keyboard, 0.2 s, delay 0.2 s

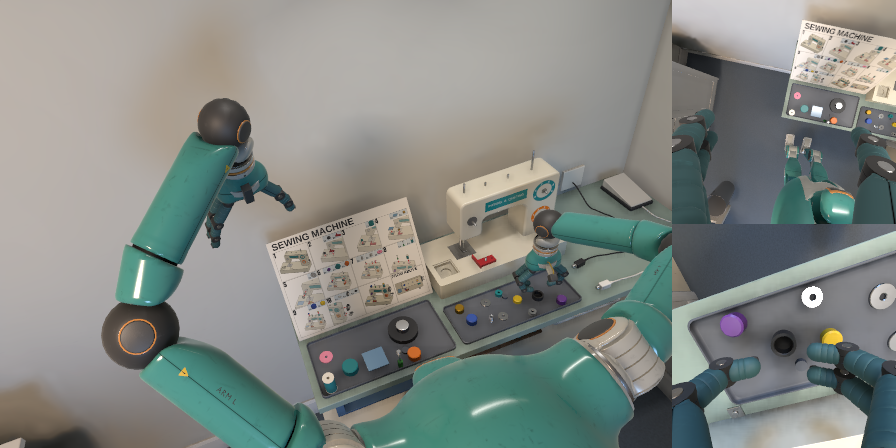R 384 1085 871, 1 100 0, -100 0 -5, 39, tips 0 -29 130, 12 27 130, -12 28 130. L -245 534 649, -15 96 24, 90 2 44, 126, tips 0 75 145, 12 -74 147, -12 -74 147. Base. Camera 1136, -11 65 75, 99 17 0

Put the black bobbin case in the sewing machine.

R> f4 s1 x1
